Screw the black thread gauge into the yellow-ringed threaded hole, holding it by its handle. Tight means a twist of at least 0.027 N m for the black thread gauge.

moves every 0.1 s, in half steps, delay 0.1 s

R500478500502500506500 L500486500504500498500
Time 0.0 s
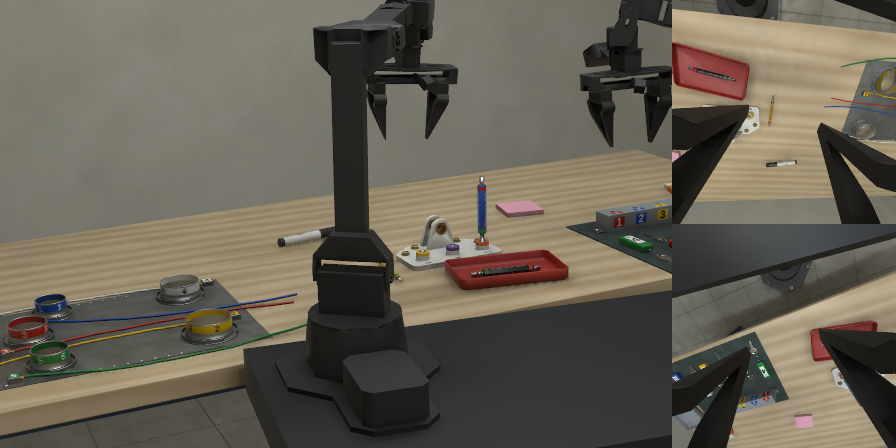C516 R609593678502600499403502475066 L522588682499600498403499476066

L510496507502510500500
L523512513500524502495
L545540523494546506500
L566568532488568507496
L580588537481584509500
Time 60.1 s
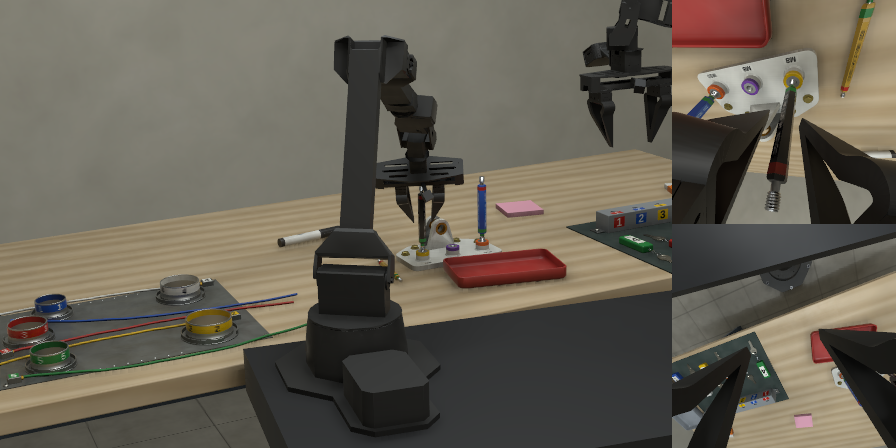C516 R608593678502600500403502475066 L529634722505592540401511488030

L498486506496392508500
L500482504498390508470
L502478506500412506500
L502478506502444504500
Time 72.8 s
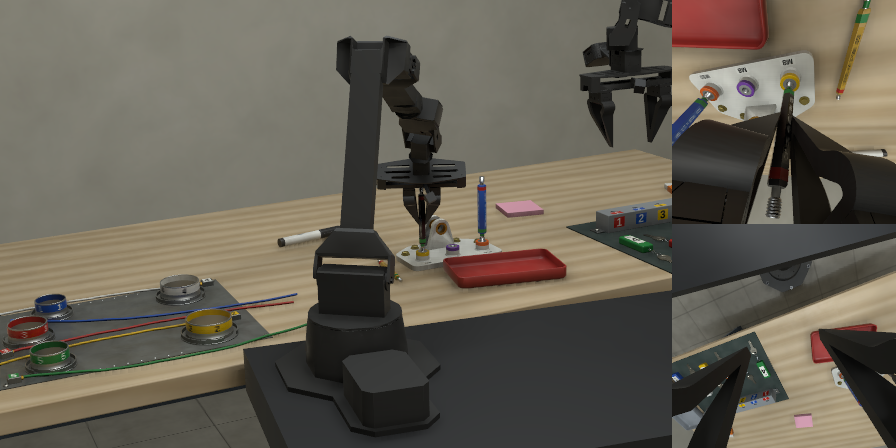C516 R608593678502600500403502475066 L529634722512591539401508512011

L509468517515596491500
L509466517515604491500
L509466515515612491500
L509466513515614491500
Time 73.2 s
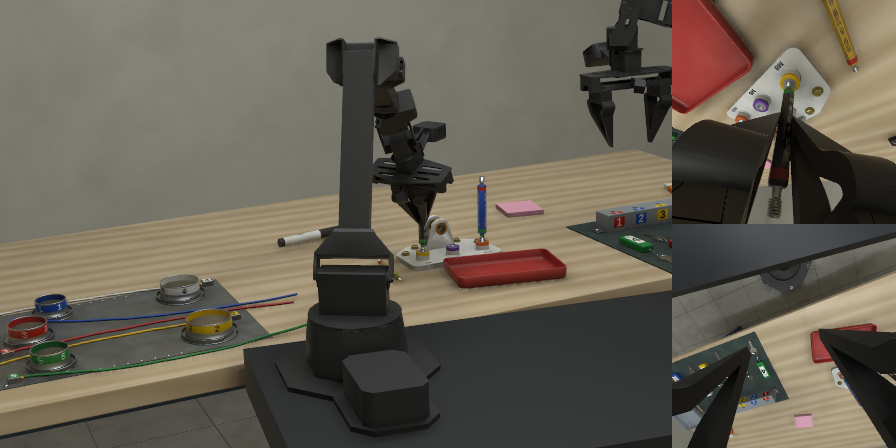C516 R608593678502600500403502475066 L530633722535589529426508566011

L507468512513590491500
L503470512510560493519
hold
L501476512
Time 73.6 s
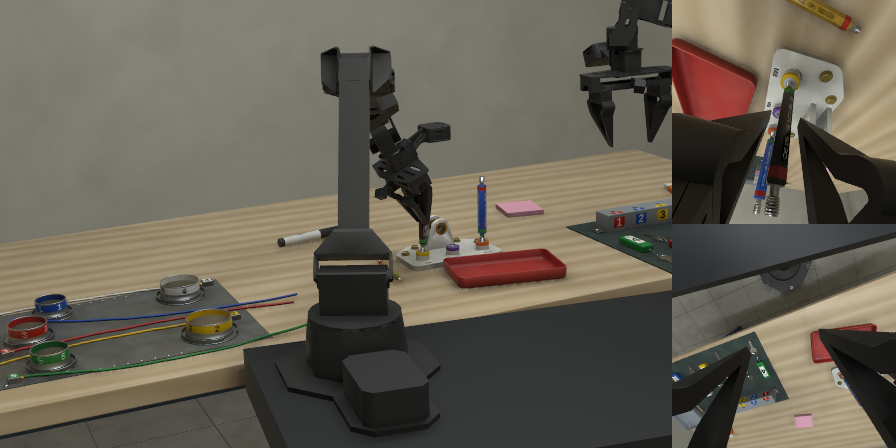C516 R608593678502600500403502475066 L531631722548587514459507591030

hold
L499478512506494498500
L499470512504460498500
L499464510502418500500
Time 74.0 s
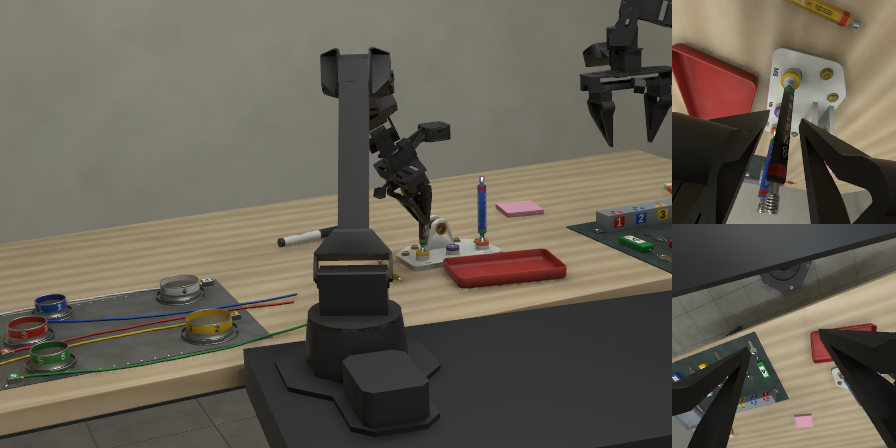C516 R608593678502600500403502475066 L531631723548587514459507591030

L500460506500392502500
L504458504502386502500
L504468502502392502500
L498474502502398502500
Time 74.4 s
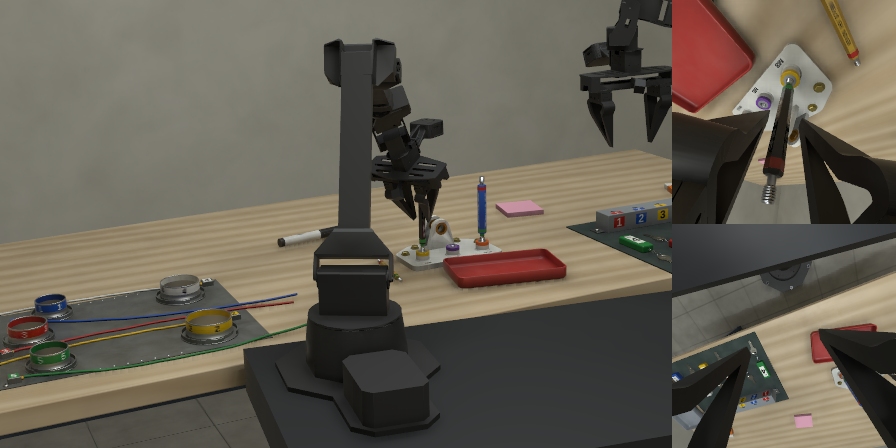C516 R608593678502600500403502475066 L530632723532589533415512552030

L494484504500404506500
L496492504498406506500
L496492504496404508500
L498490502496400508500
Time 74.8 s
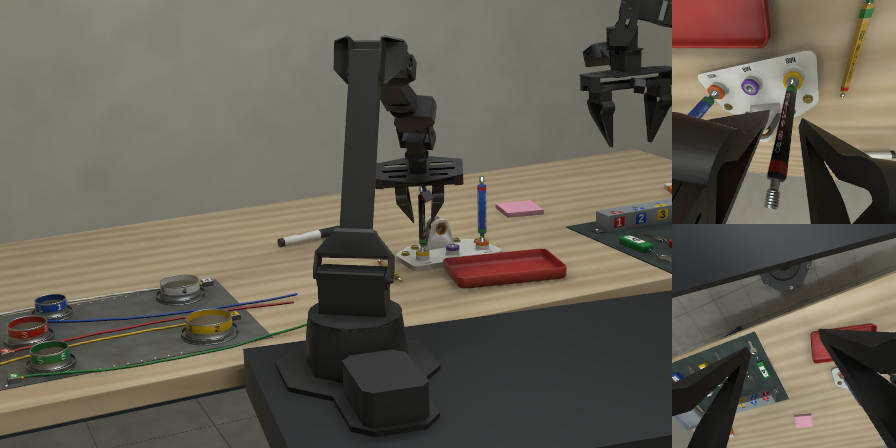C516 R608593678502600500403502475066 L529634722505591540401511488030

L498486504496392508500
L500480506496392508471
L500478506498414506500
L501478508500444504500
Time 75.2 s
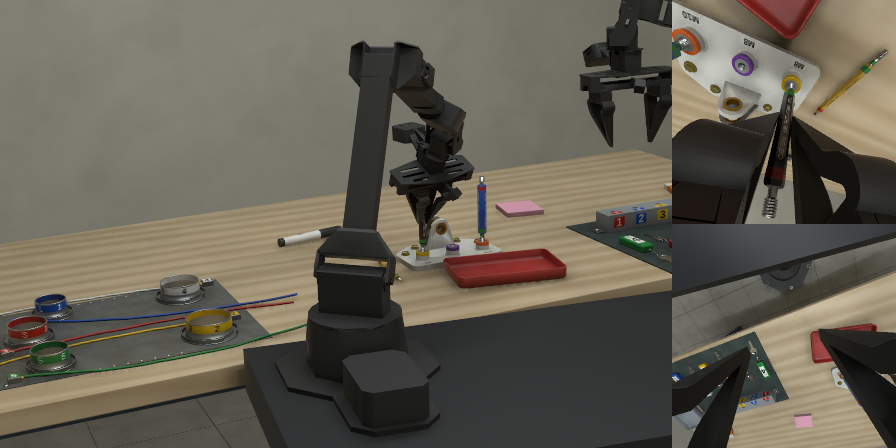C516 R608593678502600500403502475066 L528635721480593530425506434012

L501478510504472502500
hold
hold
L499466512512538499500
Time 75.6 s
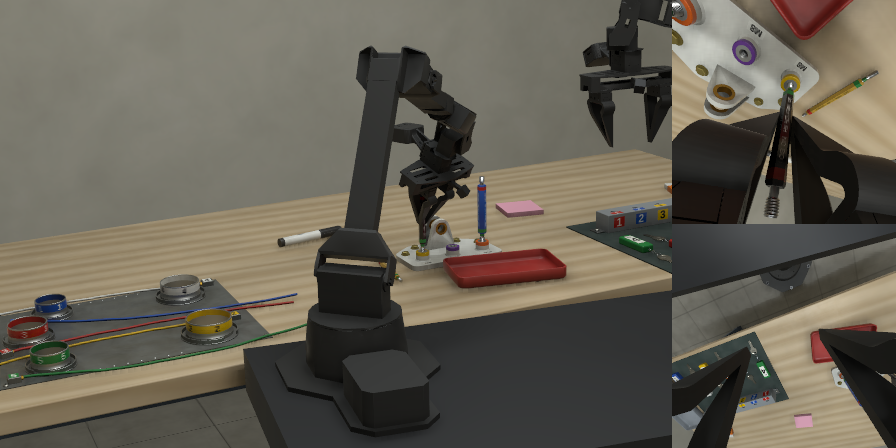C516 R608593678502600500403502475066 L528635720476593526434504425012

L499456514516578497500
L499452516520608493500
L501450516521614491500
L503450516523606491500
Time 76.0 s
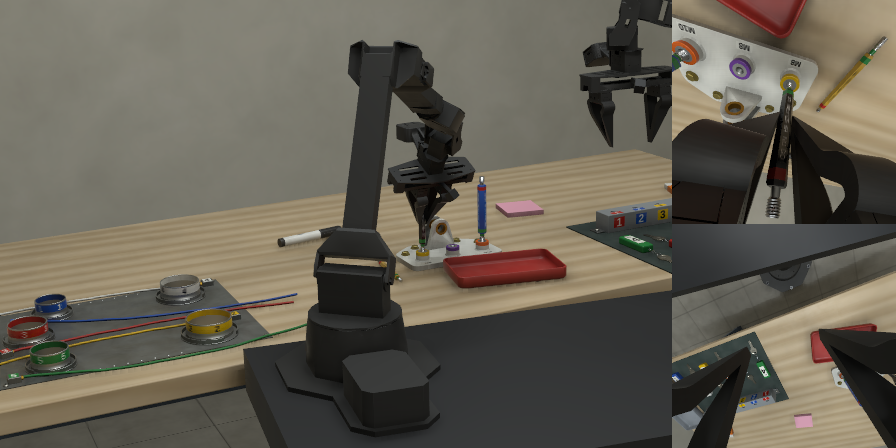C516 R608593678502600500403502475066 L528635721490593536408505460012

L505450516521598491500
L507458516519594491500
L509466519517592491500
L509468517515596491500
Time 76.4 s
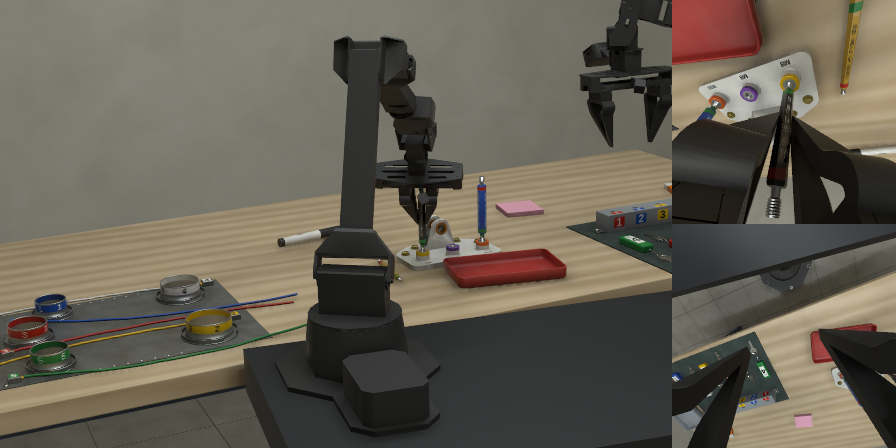C516 R608593678502600500403502475066 L529634722515591539402508519012

L509468517515602491500
L511466515515612491500
L509466515517614491500
L507468512515592491500
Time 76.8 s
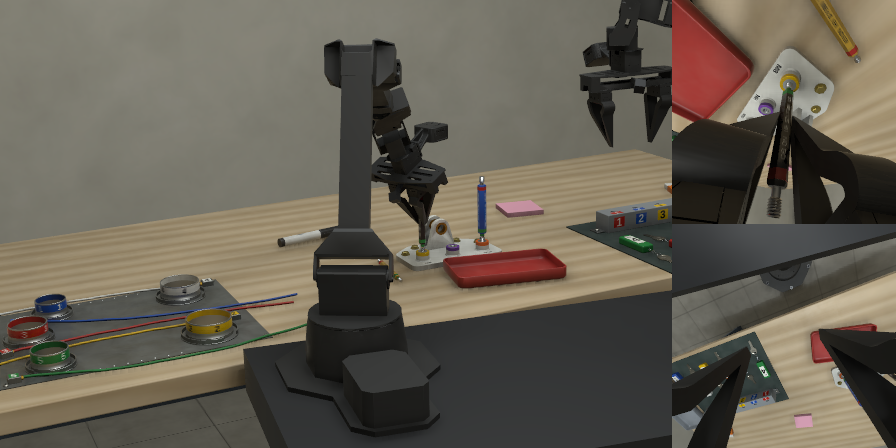C516 R608593678502600500403502475066 L530632722541588524438508578012

L505470512510560493518
hold
L503476512506512496500
L501478512
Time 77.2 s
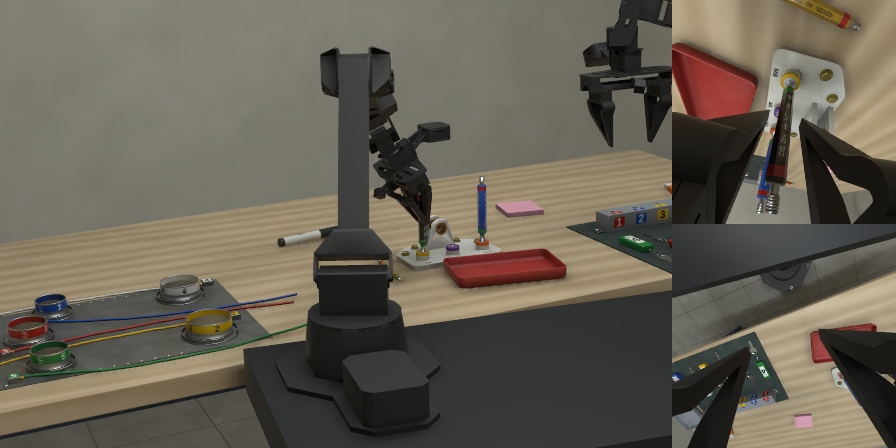C516 R608593678502600500403502475066 L531631722548587514460507591030

L499478512506494498500
L499470512504458500500
L497464510502418500500
L498460506500392502500
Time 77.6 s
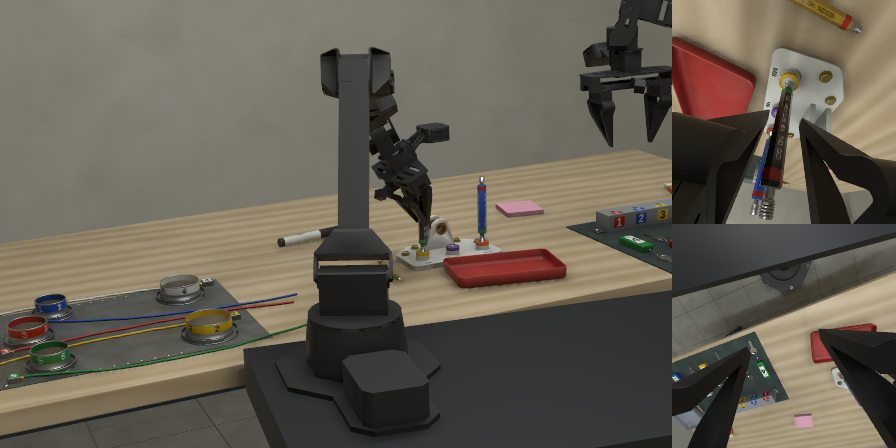C516 R608593678502600500403502475066 L530633723546587517450509586030

L504458504502386502500
L502466502502390502500
L498474502502398502500
L496484506500404504500
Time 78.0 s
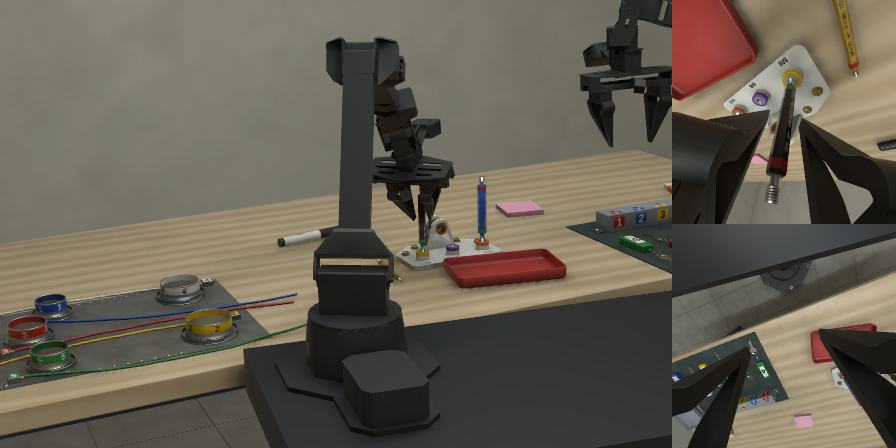C516 R608593678502600500403502475066 L530632723524590538405512530030

L496492506498408506500
L496492506496404508500
L496490504496400508500
L498486506496392508500
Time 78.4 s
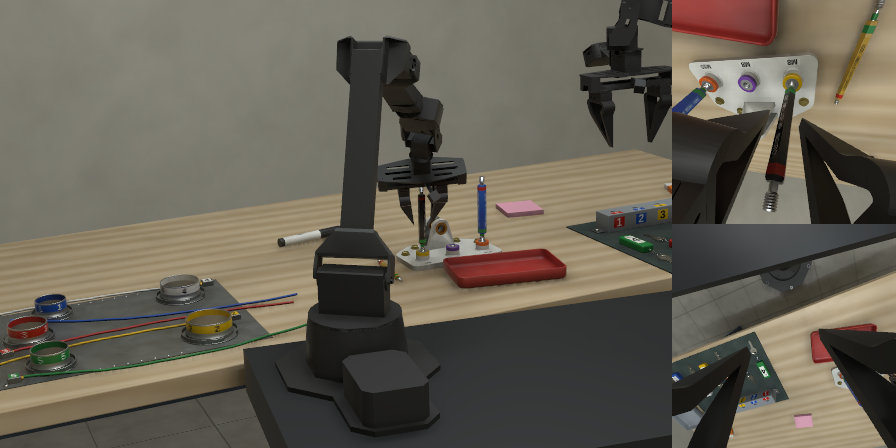C516 R608593678502600500403502475066 L528634722502592539403511480030

L500480504496392508470
L502478506498414506500
L504478506500444506500
L503476508504470502500
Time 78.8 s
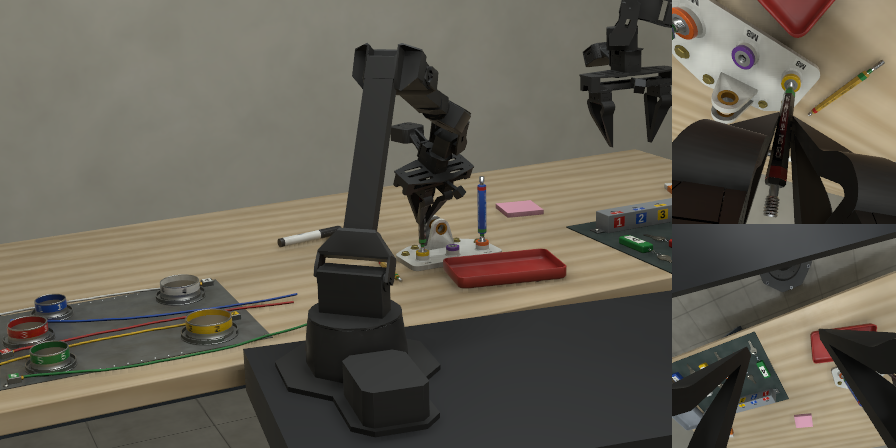C516 R608593678502600500403502475066 L528635721478593528430505429011

hold
hold
L501466512510540499500
L499456514516580497500
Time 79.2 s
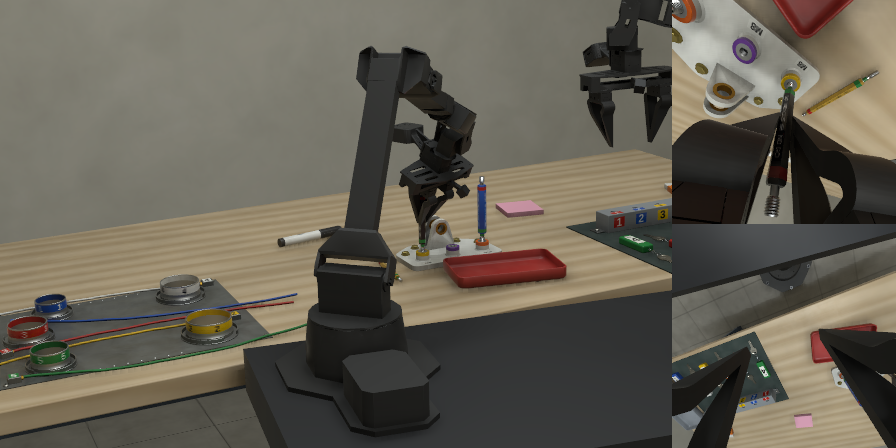C516 R608593678502600500403502475066 L528635721476593527431503428011

L501452514520610493500
L503450516523612491500
L505450514523606491500
L507450514521598491500
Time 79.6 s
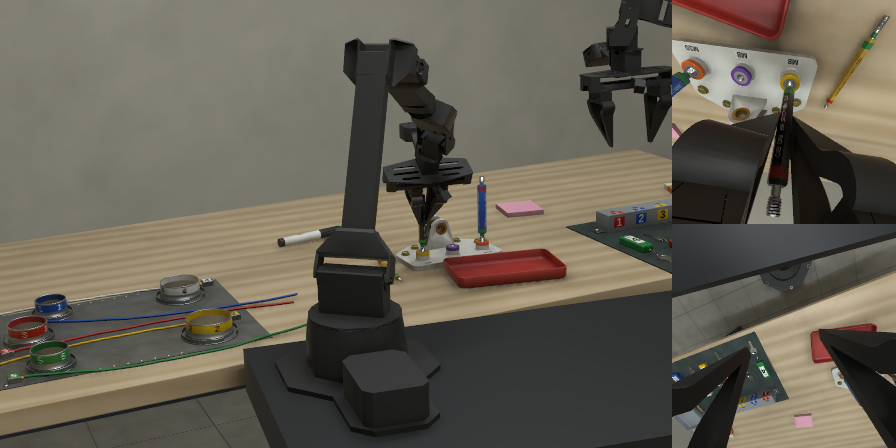C516 R608593678502600500403502475066 L528634722500592539402507484011

L507458516517594491500
L507468516515592491500
L509468517515596491500
L509468517515604491500
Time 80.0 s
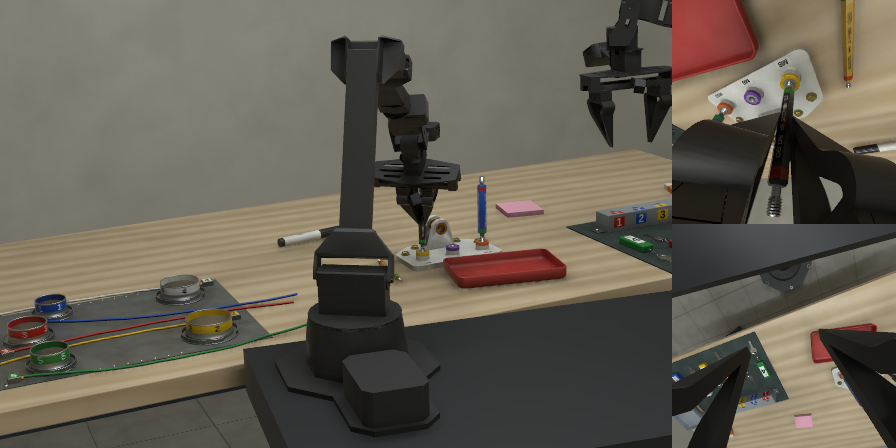C516 R608593678502600500403502475066 L530633722524590537409508539011

L509468515515612491500
L507466512515614491500
L505468512513590491500
L503470512510558493519
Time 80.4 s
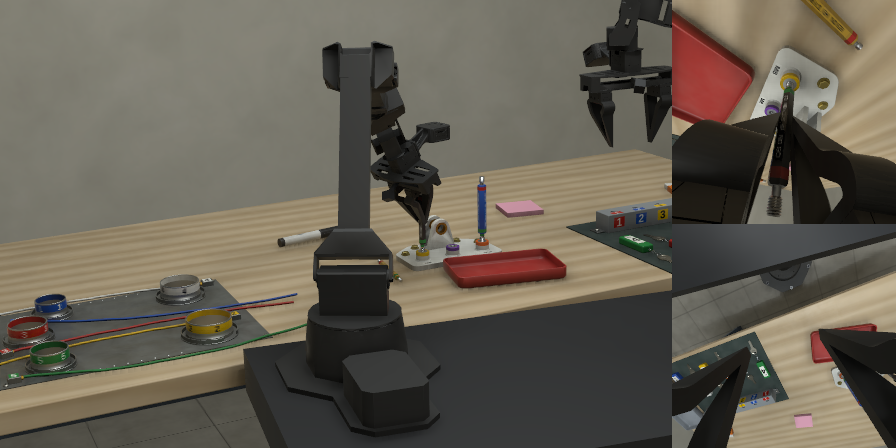C516 R608593678502600500403502475066 L531632722545587519450507586011

L501474512508528495500
hold
hold
L499476512506494498500
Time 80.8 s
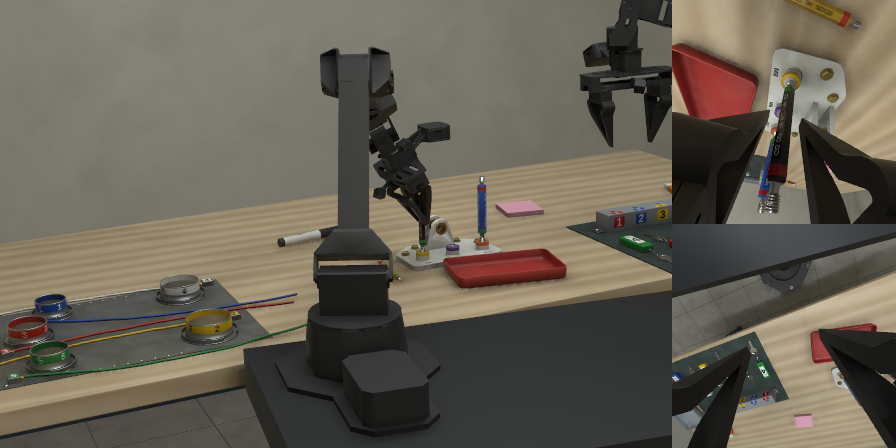C516 R608593678502600500403502475066 L531632722548586514461508592030

L499470512504460500500
L497464510502418500500
L500460506500392502500
L504458504502384502500
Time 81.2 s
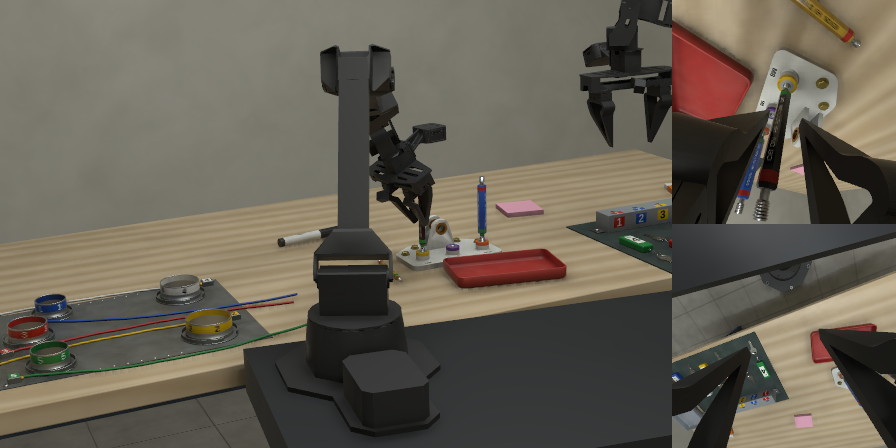C516 R608593678502600500403502475066 L529632723540588526431511571030

L504466502502392502500
L498474502502398504500
L494484504500404506500
L494492506498406506500
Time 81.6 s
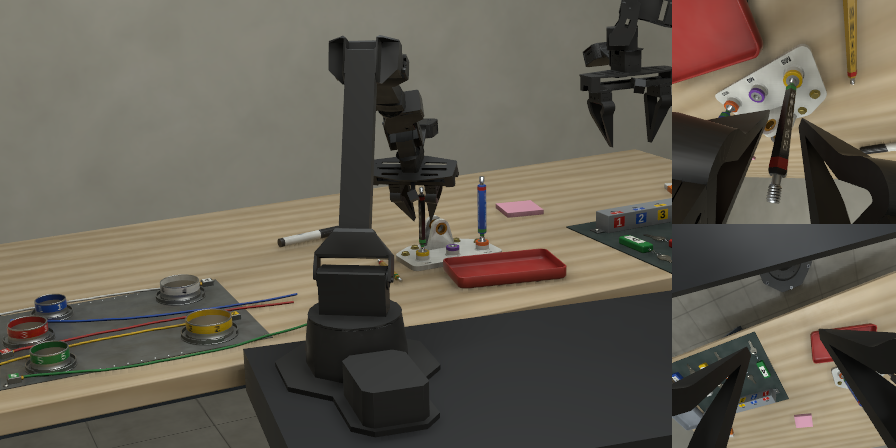C516 R608593678502600500403502475066 L529632723520590539403512523030

L496490506496406506500
L498490504496400508500
L498486504496392508500
L500482504496390508471
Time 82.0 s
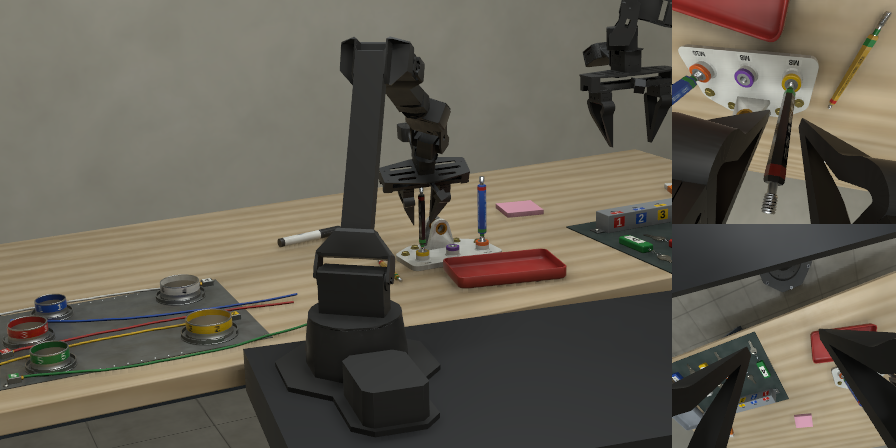C516 R608593678502600500403502475066 L528635721492593536410509458030

L502480504498414506500
L501478508500444504500
L503478508504472502500
L503478510
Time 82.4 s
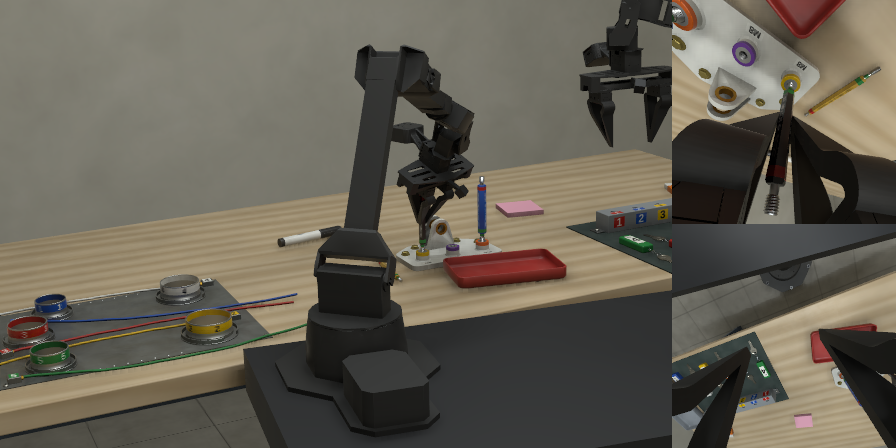C516 R608593678502600500403502475066 L528635721477593527432504427012

hold
hold
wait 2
L501466514510540497500
L499456516514580497500
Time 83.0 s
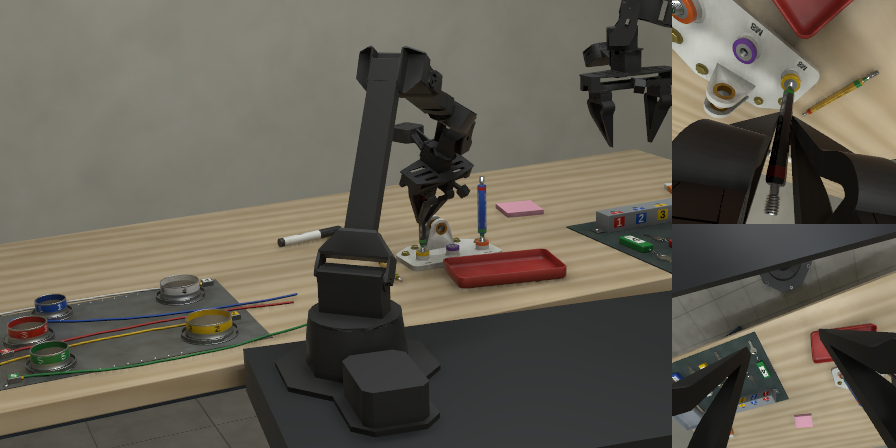C516 R608593678502600500403502475066 L528635721476593527434504425012

L501452516520608493500
L503450516523612491500
L503450516523606491500
L505450516521600491500
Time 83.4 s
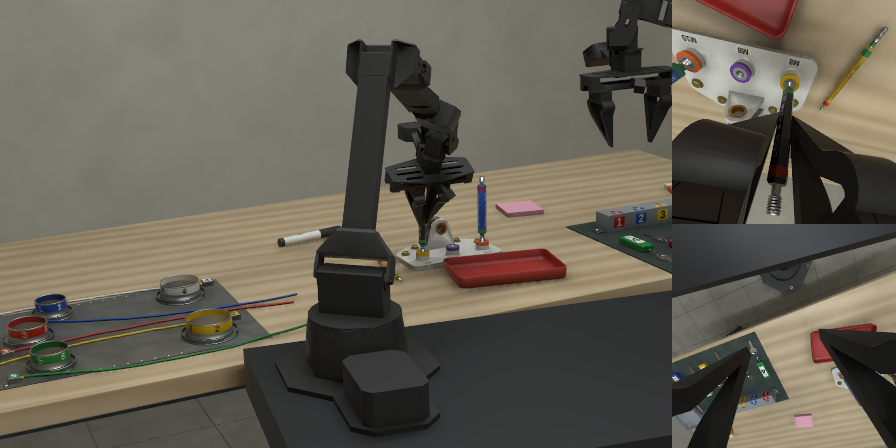C516 R608593678502600500403502475066 L528635721493593537406506468012

L507460516519594491500
L509468517517592491500
L509470517517596491500
L509468517517604491500
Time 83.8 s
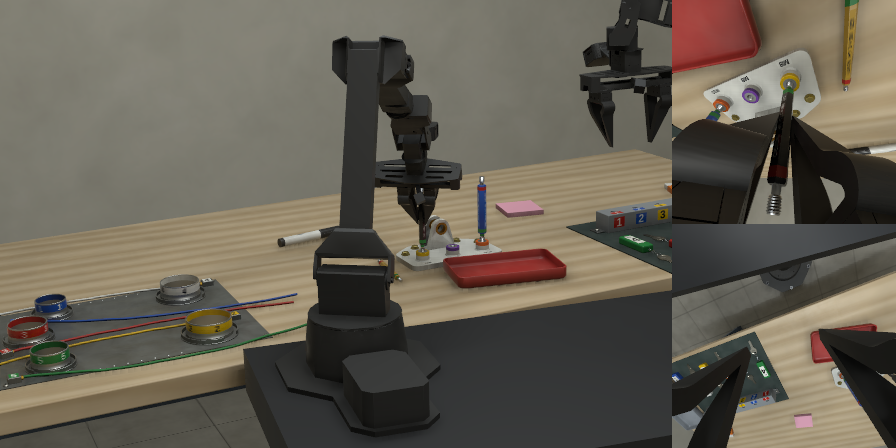C516 R608593678502600500403502475066 L529634722518591538404508526012

L511468515515612491500
L509468513515614491500
L507470512513590491500
L505472512510558493518
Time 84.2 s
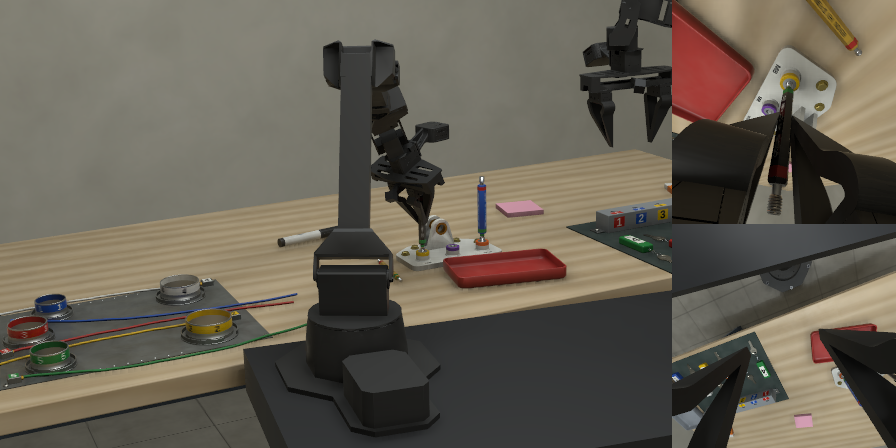C516 R608593678502600500403502475066 L531632722543588521444507583012

L503474512508528495500
hold
L501476512506504498500
L499476512506494498500
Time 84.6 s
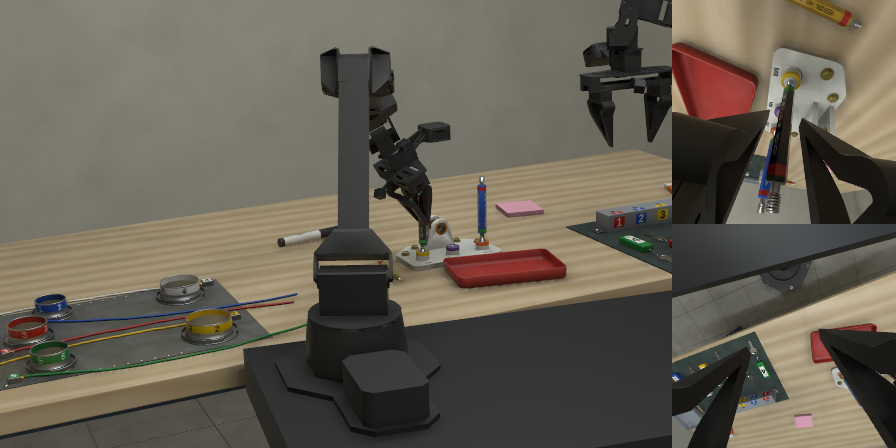C516 R608593678502600500403502475066 L531631722548586514461507592030

L499470512504460500500
L497464510502418500500
L498460506500392502500
L504458504502386502500
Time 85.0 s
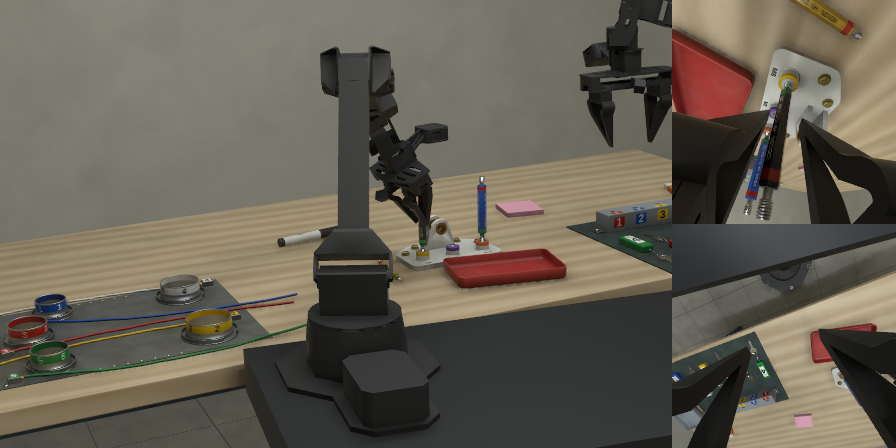C516 R608593678502600500403502475066 L530632723543587523437510577030

L502466502500392502500
L498474502500398504500
L494484504500404506500
L494492506498406508500
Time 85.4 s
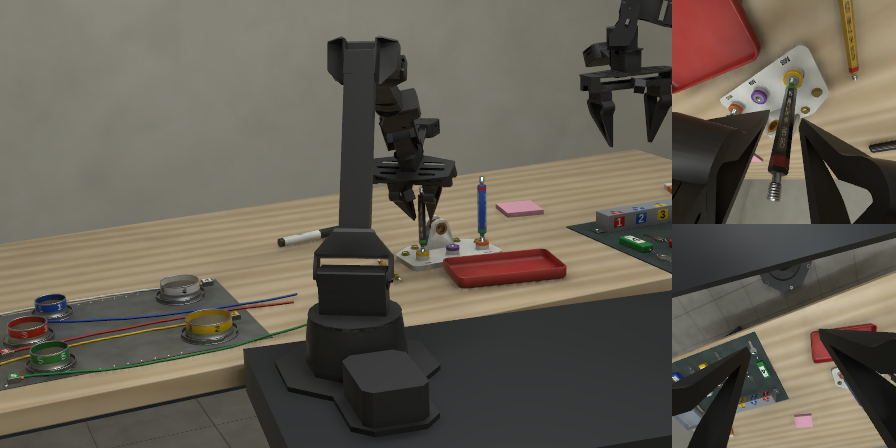C516 R608593678502600500403502475066 L529632723521590538403512523030

L496492504498406508500
L498490502496400506500
L498486504496392506500
L500482504496390508500
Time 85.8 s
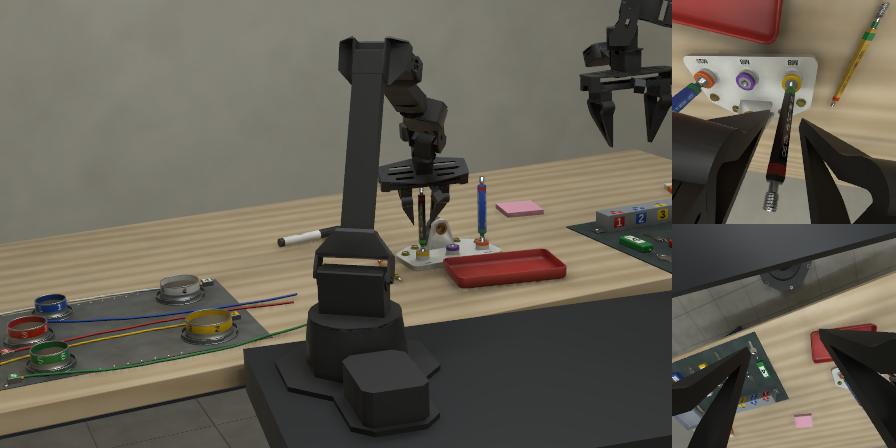C516 R608593678502600500403502475066 L528634721499592538404510473030

L502480506498414508500
L503478508502444506470
L503478510504472502500
hold
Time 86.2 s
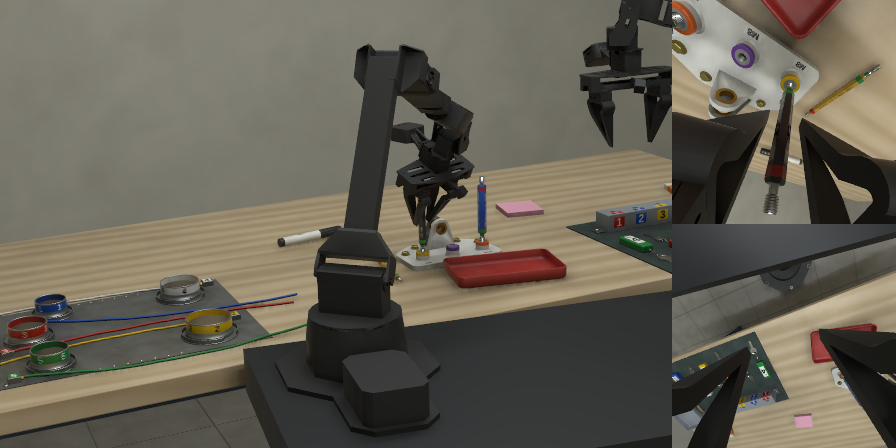C516 R608593678502600500403502475066 L528635721477593527432504427012

hold
L501476512506506498500
L501468514510540497500
L499458514516578495500
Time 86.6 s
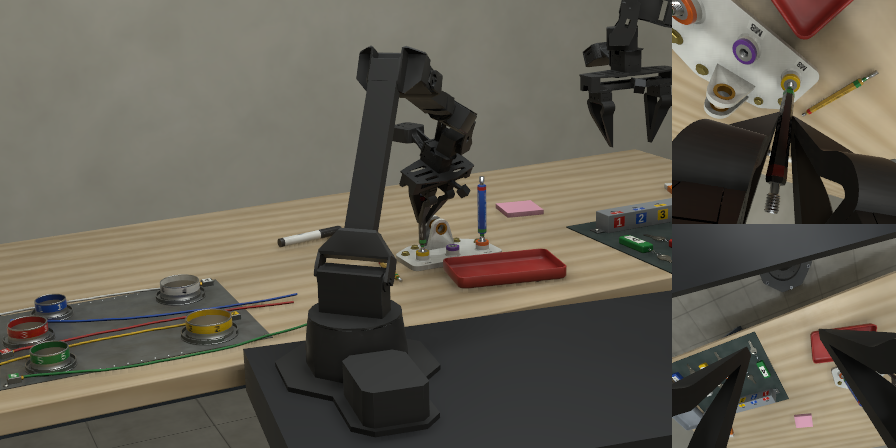C516 R608593678502600500403502475066 L528635721476593527432503426012

L501454516520604493500
L503452516523612491500
L505450516523606491500
L505452516521600491500
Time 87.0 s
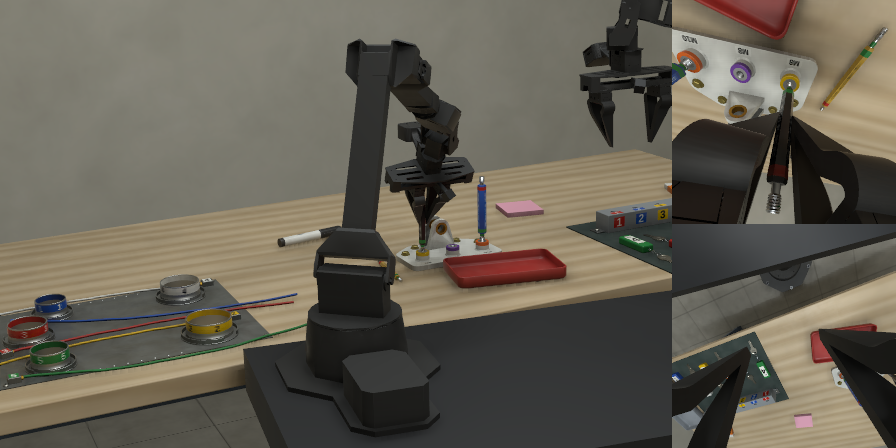C516 R608593678502600500403502475066 L528634721493593537405506468012

L509460517519594491500
L509468517517592491500
L511468517515596491500
L511468517515602491500
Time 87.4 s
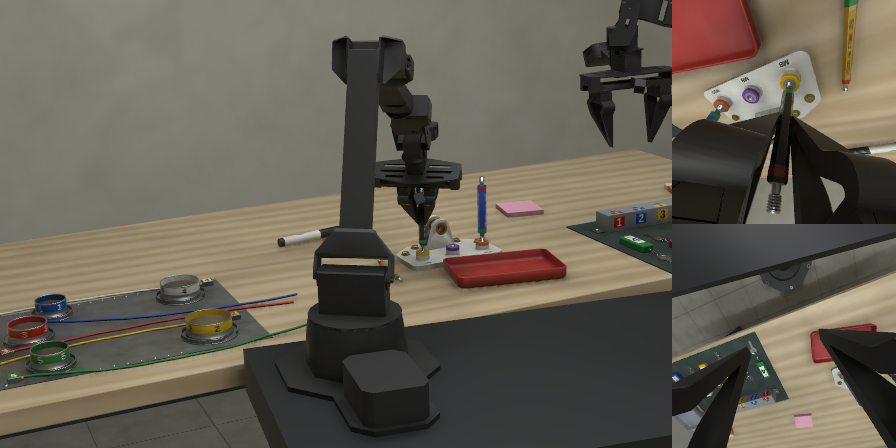C516 R608593678502600500403502475066 L529633722521590537406508533012

L511466515515612491500
L509466513515614491500
L507468512515590491500
L505472512510560493518
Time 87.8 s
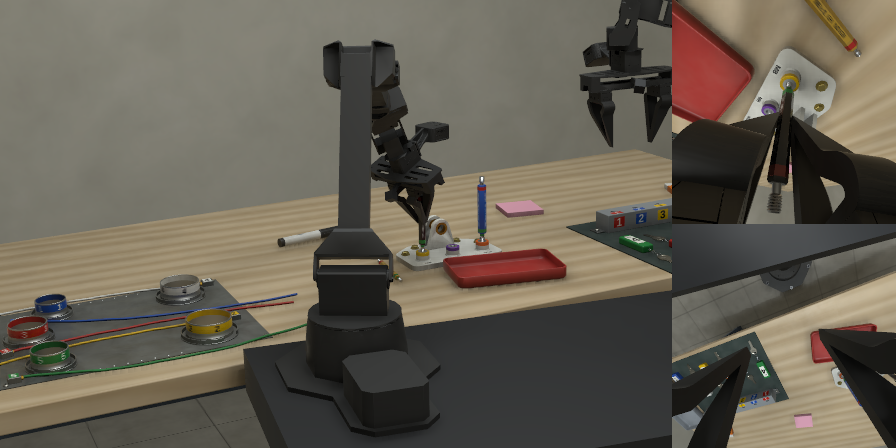C516 R608593678502600500403502475066 L531632722543588521444507583012

L503474512508530495500
hold
hold
hold
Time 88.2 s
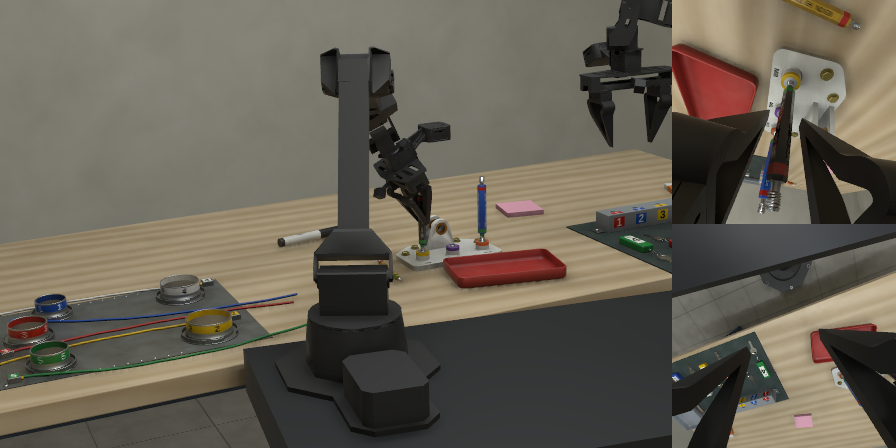C516 R608593678502600500403502475066 L531631722548587514461507592030

hold
L497470512504460498500
L497464512502422500500
L498462508500392502500
L504458504502390502500
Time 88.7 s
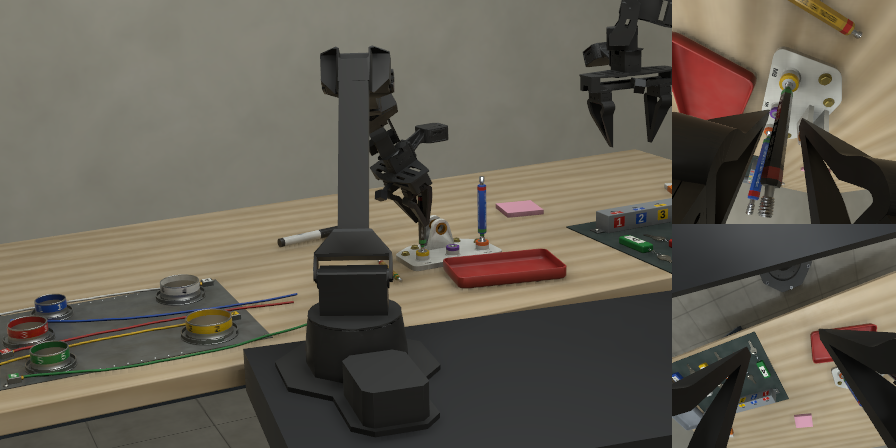C516 R608593678502600500403502475066 L530632723545587519445510583030

L504466502502396502500
L498472502502402502500
L494474506502408504500
L496476508502412504500
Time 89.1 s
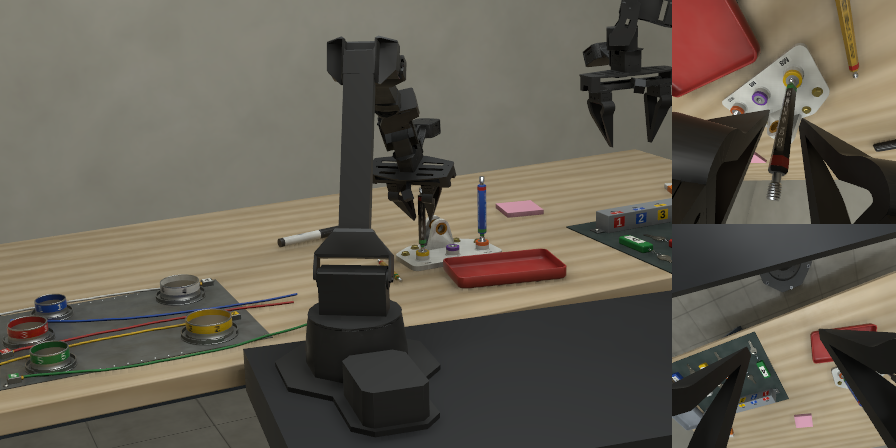C516 R608593678502600500403502475066 L529632723523590538405512527030

L498482506500414506500
L500488504498416506500
L500488506500434506500
L499488508502458506470
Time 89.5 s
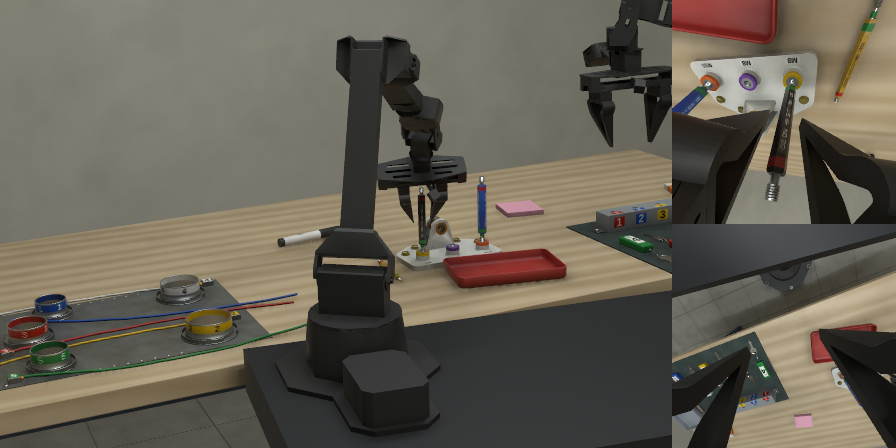C516 R608593678502600500403502475066 L528633722503592540402511482030

L501484512504480504500
hold
L503480512
L503478512506504498500
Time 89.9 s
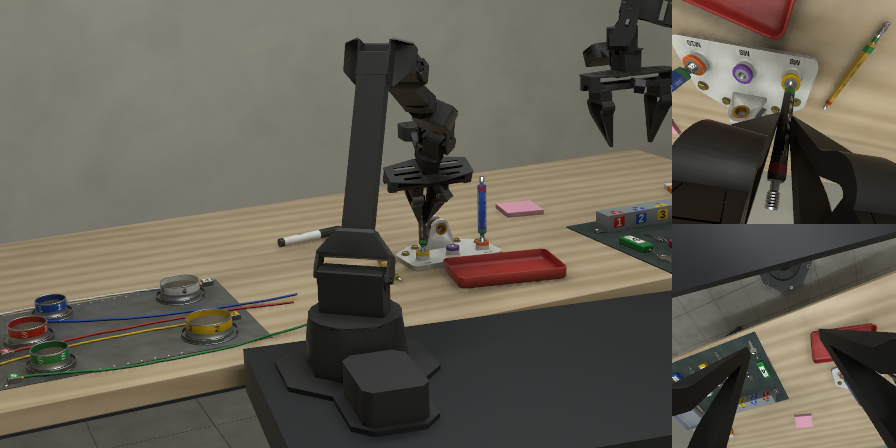C516 R608593678502600500403502475066 L528634721493592538407507464011

L503466514510530497500
L503456514514560495500
L503452514518578493500
L505452516518582493500
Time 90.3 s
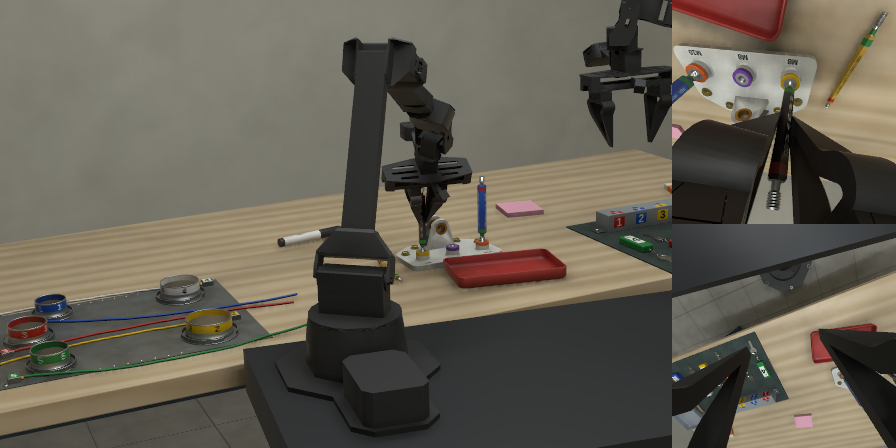C516 R608593678502600500403502475066 L528634722498592538403507478011

L507462516516582493500
L509470519514582493500
L509472519515586491500
L509472517515592491500
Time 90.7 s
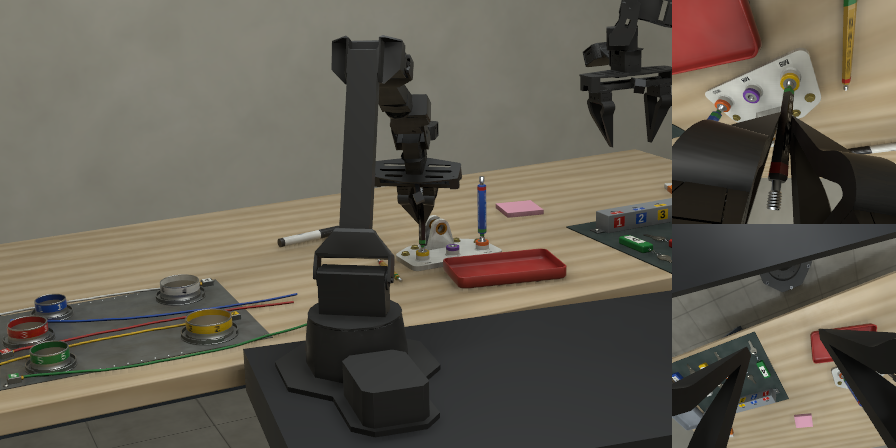C516 R608593678502600500403502475066 L529633722519591538404509527011

L509470515514600493500
L507470512514600493500
L505472512512580493500
L501474512510552495500
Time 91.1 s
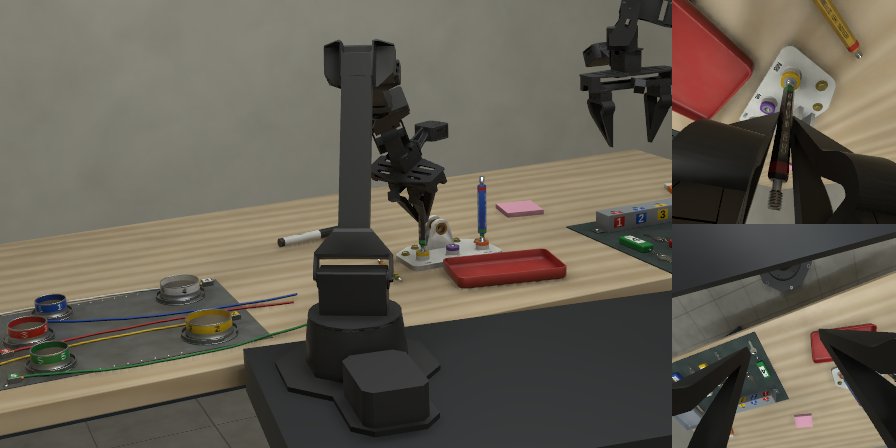C516 R608593678502600500403502475066 L531632723541588524438508578012

L499476512508526497500
hold
hold
L497478514506500498518
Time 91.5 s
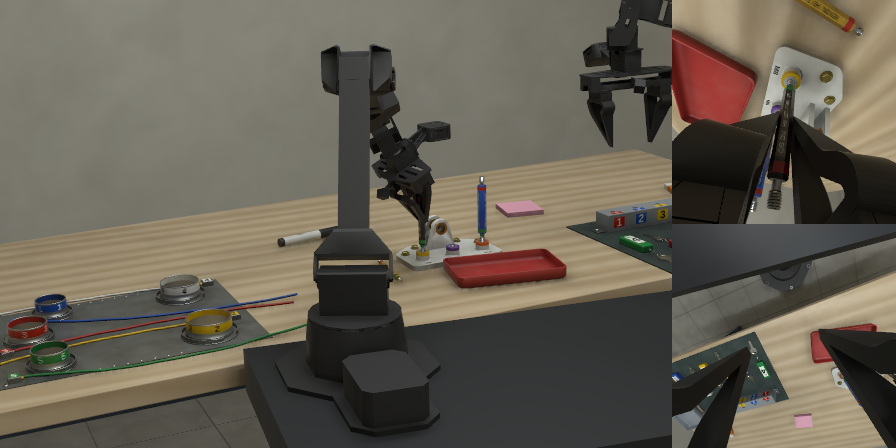C516 R608593678502600500403502475066 L531632722546587518452508587012

hold
L497478514506500498500
hold
L497476512506494498500
L497470512504464498500
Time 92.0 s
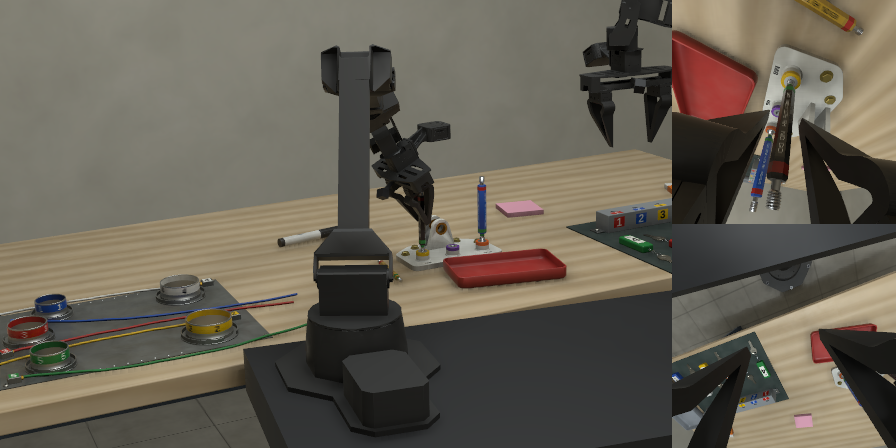C516 R608593678502600500403502475066 L531632722546587517452508588030

L497464510502430500500
L498462506502406500500
L504458504504404502500
L506464502506428500500
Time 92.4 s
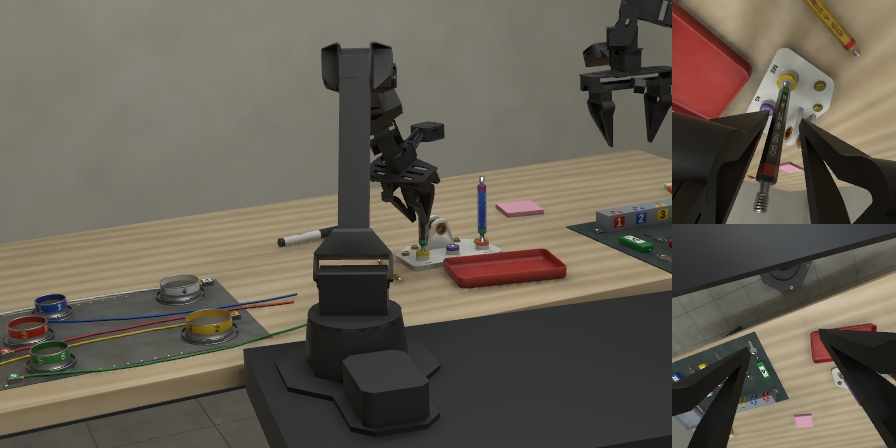C516 R608593678502600500403502475066 L529632723539588527427511568030

L504466504506456502471
L500466506508480501500
L500466506
hold
